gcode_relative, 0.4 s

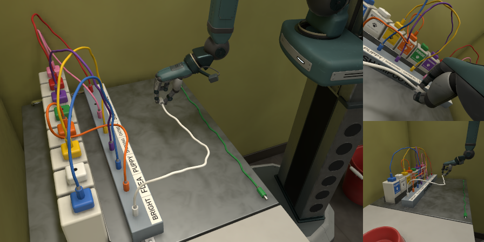R 560 43 135, 33 5 -94, 94 1 33, 3, tips 15 33 124, 16 57 126, 7 45 62. Base. Camera 636 862 726, -13 -76 -64, -99 16 1

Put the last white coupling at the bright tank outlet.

G91 G1 X9.8 Y52.7 Z29.7 A15.1 B-3.7 C-4.3 S0.0
